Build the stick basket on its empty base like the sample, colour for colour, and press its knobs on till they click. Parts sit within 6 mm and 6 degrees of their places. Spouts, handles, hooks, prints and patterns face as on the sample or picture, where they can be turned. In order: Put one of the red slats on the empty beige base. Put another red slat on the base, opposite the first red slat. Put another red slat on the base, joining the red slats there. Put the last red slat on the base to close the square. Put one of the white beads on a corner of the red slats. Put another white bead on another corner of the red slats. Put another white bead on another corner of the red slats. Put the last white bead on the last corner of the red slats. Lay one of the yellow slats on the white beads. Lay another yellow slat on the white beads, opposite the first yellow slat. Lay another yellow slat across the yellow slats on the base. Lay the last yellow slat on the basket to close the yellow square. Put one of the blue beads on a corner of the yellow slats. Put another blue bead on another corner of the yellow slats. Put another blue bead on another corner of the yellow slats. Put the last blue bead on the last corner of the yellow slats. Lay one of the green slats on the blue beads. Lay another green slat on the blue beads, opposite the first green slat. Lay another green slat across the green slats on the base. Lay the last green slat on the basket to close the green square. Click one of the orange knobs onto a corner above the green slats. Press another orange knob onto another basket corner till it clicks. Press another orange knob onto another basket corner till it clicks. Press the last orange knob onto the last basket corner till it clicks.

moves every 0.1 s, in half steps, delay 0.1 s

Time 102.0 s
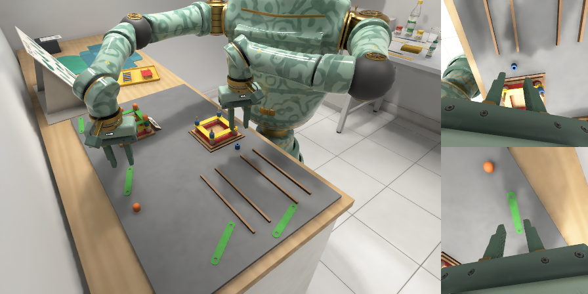C540 R433627376500600500402500481033e437561448 L510621410500600500403500478033e573565373

R500570504 L501558502
R501550502 L499572503500500500500
R501528502 L501564502
R500512500 L501546502
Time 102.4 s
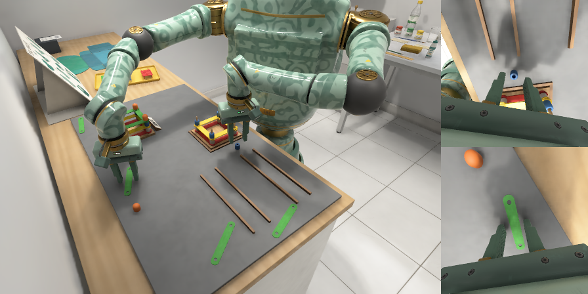C540 R433638376500600500402500481033e437568447 L510634410500600500402500478033e573575374

R501502502 L501528502
L500516500
L500506500
hold
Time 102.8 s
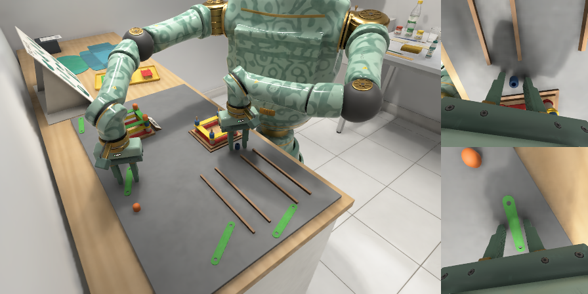C540 R433639376500600500402500481033e437568447 L510639410500600500402500478033e573578374

hold
R501500502500500500477 L500498500500500500476
hold
hold
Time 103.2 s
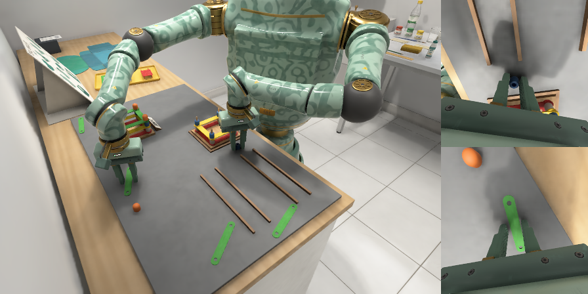C540 R433639377500600500402500481017e437568447 L510639410500600500402500478015e573578374

hold
hold
R500500500500500500493 L500500500500500500494
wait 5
R503476503 L501484502
R509448505 L503470501
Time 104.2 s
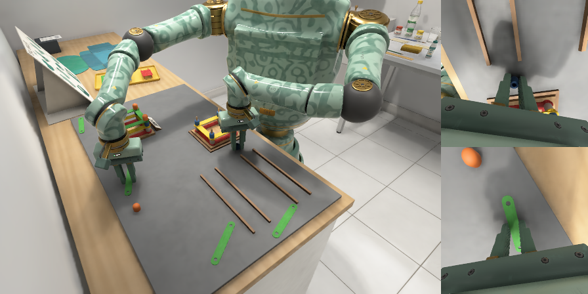C540 R433638377500600500402500481017e437567448 L510639410500600500402500478015e573577374

R520424511 L505456502
R535418519 L508450503500502500500e504470494
R552424527 L512446501500504500500
R567438535 L516448501500506500500
